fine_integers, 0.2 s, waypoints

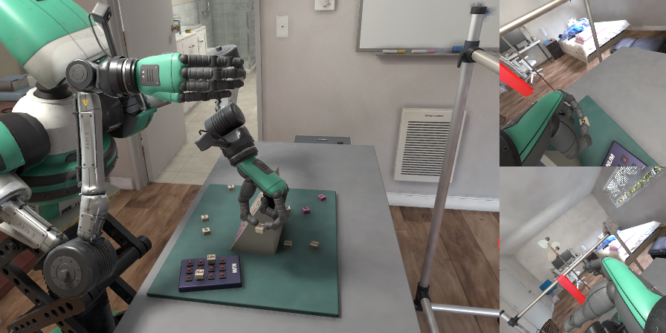R 498 8 440, 55 83 -13, 84 -53 15, 96, tips 15 -12 123, 21 106 124, 4 106 125, -13 107 122, -28 104 102. L 579 -13 138, -1 -25 -97, -100 3 0, 5, tips 18 -32 107, 19 -60 107, 7 -45 64, -10 -42 58, -22 -41 52. Camera 837 -592 575, -39 81 -43, 91 42 -4
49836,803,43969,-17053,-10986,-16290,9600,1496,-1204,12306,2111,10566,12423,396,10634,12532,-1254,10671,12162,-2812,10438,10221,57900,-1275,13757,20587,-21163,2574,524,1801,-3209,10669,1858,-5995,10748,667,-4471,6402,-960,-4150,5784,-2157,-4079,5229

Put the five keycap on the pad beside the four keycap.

49812,783,43981,-17056,-10987,-16291,9600,1492,-1201,12307,2113,10562,12425,393,10631,12533,-1256,10666,12164,-2813,10435,10223,54711,-2299,13433,22411,-19349,2784,0,1803,-3450,10461,1921,-5584,10560,666,-4463,6456,-972,-4127,5803,-2113,-4040,5302
